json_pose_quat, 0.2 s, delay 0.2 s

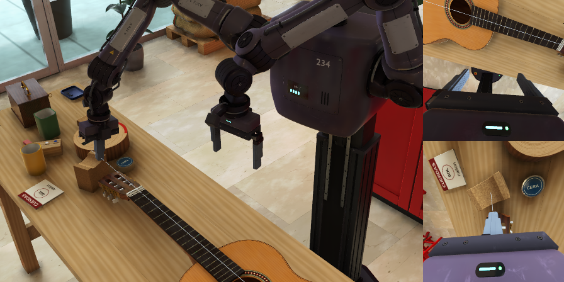R 410 -569 905, 17 -3 -99, -97 18 -17, 0. L 371 -57 1105, 0 0 -100, 0 -100 0, 110. Base. Camera 1173 591 1853, -61 -55 -56, -64 76 -5
{"right": {"position": [0.410, -0.569, 0.905], "rotation": [0.054, -0.637, 0.766, -0.067], "gripper": 0.000}, "left": {"position": [0.371, -0.057, 1.105], "rotation": [0.001, -1.000, 0.000, 0.001], "gripper": 0.110}, "base": [0.000, 0.000, 0.000]}

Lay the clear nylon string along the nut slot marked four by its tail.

{"right": {"position": [0.412, -0.570, 0.897], "rotation": [0.054, -0.637, 0.766, -0.068]}, "left": {"rotation": [0.000, -1.000, 0.000, 0.001]}}
